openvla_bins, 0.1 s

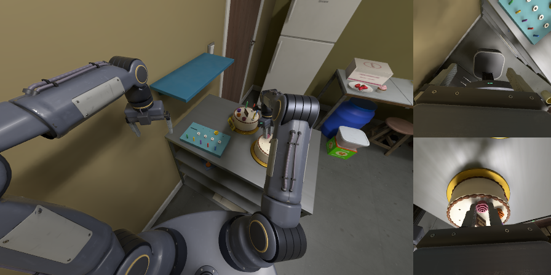R 346 -14 784, 21 81 55, 80 -46 38, 25. L -197 -23 521, 0 64 77, 99 -10 9, 110. Base. Camera 695, 0 -64 -77

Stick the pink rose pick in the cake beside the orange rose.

128 128 128 128 128 128 0 128 128 128 128 128 128 255 128 128 128
